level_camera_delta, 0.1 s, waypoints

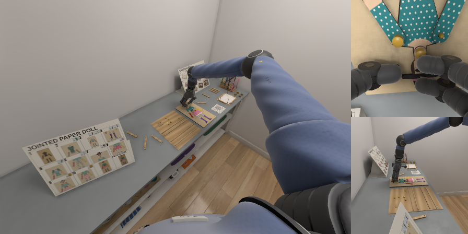R 111 712 919, -9 99 14, -84 0 -54, 16, tips 0 -21 159, 15 17 157, -15 18 160. Base. Camera 732, 0 69 72, 100 0 0

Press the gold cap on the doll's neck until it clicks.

R502506500500499500501t500501500i500503506m500500500 B500500499
